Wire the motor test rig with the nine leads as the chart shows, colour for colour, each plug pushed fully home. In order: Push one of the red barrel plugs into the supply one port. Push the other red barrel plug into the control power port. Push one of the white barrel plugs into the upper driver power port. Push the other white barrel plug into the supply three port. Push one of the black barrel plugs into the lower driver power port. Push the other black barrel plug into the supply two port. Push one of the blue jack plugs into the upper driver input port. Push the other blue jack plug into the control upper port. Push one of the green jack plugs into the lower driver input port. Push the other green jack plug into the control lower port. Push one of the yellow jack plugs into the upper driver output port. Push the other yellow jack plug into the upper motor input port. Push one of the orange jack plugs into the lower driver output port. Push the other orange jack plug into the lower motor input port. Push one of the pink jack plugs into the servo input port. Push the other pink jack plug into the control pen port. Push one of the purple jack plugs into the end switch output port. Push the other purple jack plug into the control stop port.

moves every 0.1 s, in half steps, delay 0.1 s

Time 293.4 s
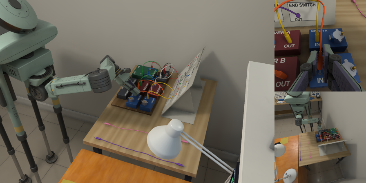C538 R499745563570561463455498411009e456680499

R490496506
hold
hold
hold
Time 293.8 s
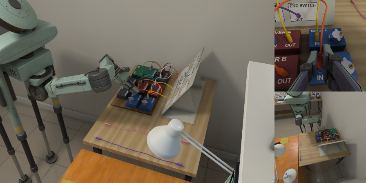C538 R497744563570561463455498411009e456679500

hold
R492502506
R486502509
R482504511
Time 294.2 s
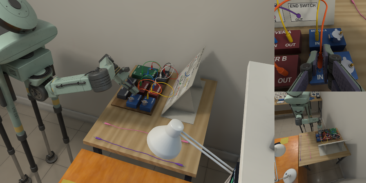C538 R497744563571560463455498411009e456679500

R482506509
R488510506
R494514504
R498514502
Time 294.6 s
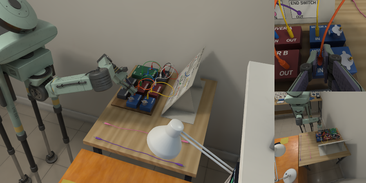C538 R494745565570561463455498411009e457680501

R498516502
R500520502
R500522500
hold
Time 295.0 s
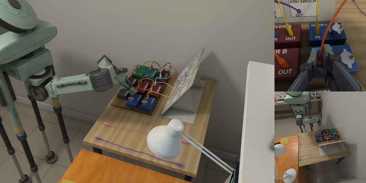C538 R494746565571560463455498411009e458681502

R500516500
hold
hold
hold
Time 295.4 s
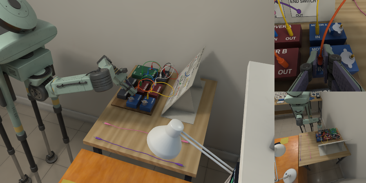C538 R494747565571560463455498411009e458681502

hold
hold
R500510500
R500506500500500504515
